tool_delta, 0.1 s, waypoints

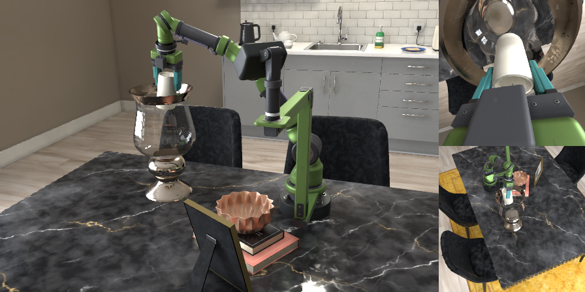R -185 317 1473, -5 96 28, -89 -17 43, 67. Camera 1502, -1 35 94, 100 3 0

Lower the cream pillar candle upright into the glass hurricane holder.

R504506537501500500490
